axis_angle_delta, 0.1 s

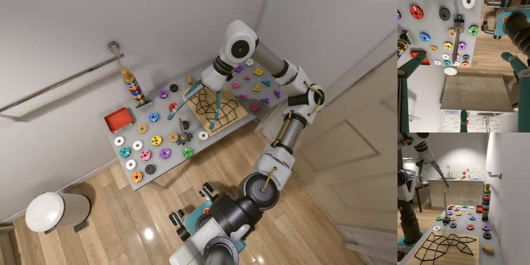R 427 -225 1097, 8 57 -82, -83 49 26, 175, tips 0 -96 200, 83 48 200, -83 48 200. Camera 162 -47 1720, 27 -23 -93, -64 -77 0

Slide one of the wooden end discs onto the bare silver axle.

position: 1.5 2.2 -1.8; rotation: -0.76 0.05 0.65 9.4
